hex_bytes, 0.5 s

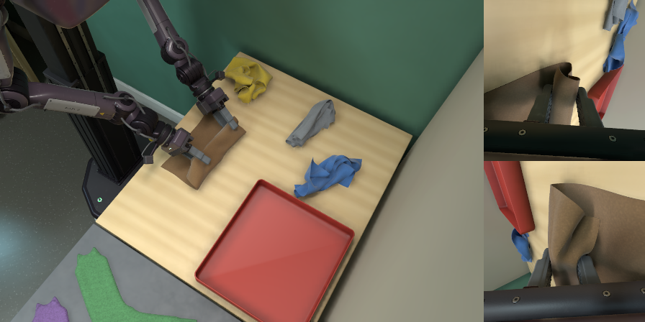R -91 1128 622, 79 55 -29, -47 83 30, 29. L -13 1127 745, 60 55 -58, 48 -83 -30, 31. Base. Camera 1957, 2 88 48, 100 -2 0

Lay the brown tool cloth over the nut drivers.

7FC800802800800800BE992280D7BE82C8047FDB01800800800
